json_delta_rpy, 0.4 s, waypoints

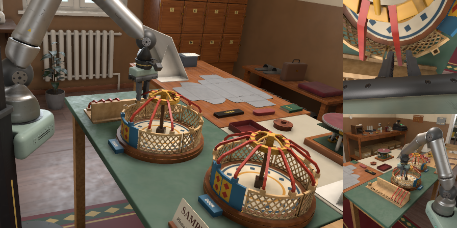R 250 -401 126, 0 0 -100, -82 57 0, 22. Base. Camera -963 -712 596, 91 14 -39, 19 -98 10

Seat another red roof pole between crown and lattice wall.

{"arm": {"position": {"x": 20.0, "y": 27.7, "z": 38.1}, "rotation": {"roll": -0.1, "pitch": -0.1, "yaw": -2.1}}}
